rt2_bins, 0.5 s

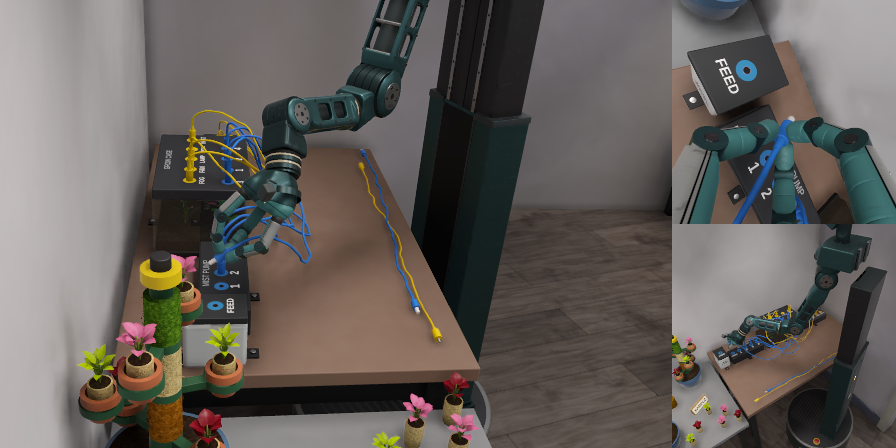R 572 245 934, 65 3 -76, 29 -93 22, 8, tips 0 -14 151, 10 6 150, -11 6 150. Base. Camera 954 1228 1529, -46 -77 -45, -88 47 8

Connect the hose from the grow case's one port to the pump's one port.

0 127 114 121 153 170 73 255 128 128 128 128 128 128 128 128 128 128 128 128
